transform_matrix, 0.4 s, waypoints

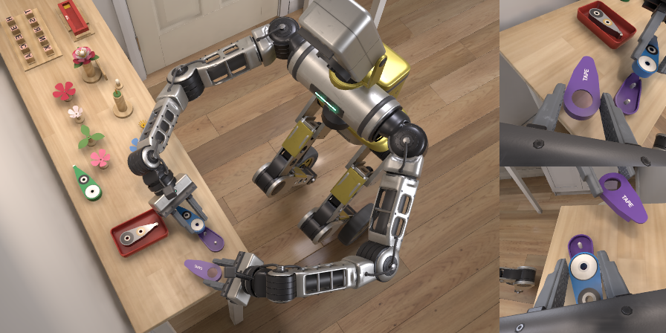R 549 -8 65, -8 76 -64, 99 11 0, 37. L 599 122 71, 35 -71 -62, -90 -44 0, 44. Base. Camera 756 411 1272, -31 -33 -89, -75 67 1
right matrix: -0.068 0.994 -0.083 0.549 0.639 0.108 0.761 -0.008 0.766 -0.001 -0.643 0.065; gripper: 0.037
left matrix: 0.271 -0.899 0.345 0.599 -0.554 -0.439 -0.707 0.122 0.787 0.000 -0.617 0.071; gripper: 0.044
base: 0.000 0.000 0.000

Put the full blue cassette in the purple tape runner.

right matrix: -0.075 0.994 -0.082 0.537 0.639 0.111 0.761 0.045 0.766 0.005 -0.643 0.056; gripper: 0.031
left gripper: 0.034
